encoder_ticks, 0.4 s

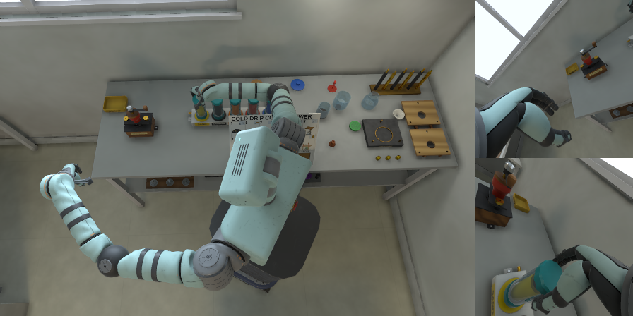R joints 27 58 -30 95 52 -79 80, 520 -400 182, 3 -2 -100, 92 -40 4, 66, tips 13 0 104, 18 79 105, 4 79 105. L joints 71 42 -42 61 96 -80 15, 651 194 359, 0 0 -100, -83 56 0, 40, tips 13 -13 105, 18 -66 105, 4 -65 105. Torso joints 350. Base. Camera -52 252 1419, 19 -35 -92, -88 -47 -1
2350,2711,1710,3134,2639,1154,2959,66,13,0,104,18,79,105,4,79,105,2856,2520,1573,2740,3139,1138,2217,40,13,-13,105,18,-66,105,4,-65,105,350,0,0,2048

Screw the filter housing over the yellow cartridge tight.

2378,2801,1668,2986,3119,1464,2030,66,12,0,104,18,78,105,4,79,105,2857,2519,1573,2738,3139,1138,2216,40,13,-13,105,18,-66,106,4,-65,105,350,0,0,2048
